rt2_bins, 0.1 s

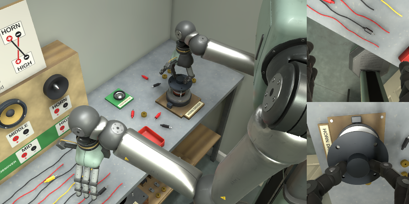R 347 -350 143, 0 0 -100, 90 -44 0, 30, tips 0 -25 144, 23 86 142, 0 23 146, -23 87 141. L 501 194 201, 0 0 -100, 0 -100 0, 126, tips 0 76 145, 23 -74 147, 0 -74 147, -23 -74 147. Base. Camera 226 616 1001, 17 -67 -72, -97 -25 1

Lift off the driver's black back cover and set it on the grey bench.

0 127 126 138 128 128 128 225 128 130 128 128 126 129 128 126 127 128 128 128 128 128 128 128 128 128 0 128 128 128 128 128 128 128 128 128 128 128 128 128 128 128
